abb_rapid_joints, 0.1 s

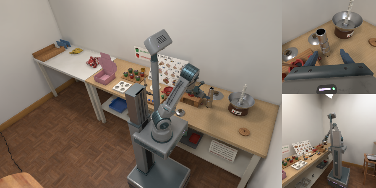R joints -52 28 39 131 -125 41 -42, 180 515 966, 40 66 -64, 86 -52 0, 74. Torso joints 518. Base. Camera 560 -749 2069, -51 58 -64, 80 59 -10
MoveAbsJ [-51.5,27.6,39.0,131.2,-125.3,41.1,-42.4], vmax, fine, tool0;
g_MoveTo 74.4;
Set_torso [518.5];
Set_base [0.0,0.0,0.0];

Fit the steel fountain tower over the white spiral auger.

MoveAbsJ [-53.3,34.3,38.3,127.7,-128.9,43.7,-42.4], vmax, fine, tool0;
Set_base [-0.1,0.0,0.0];
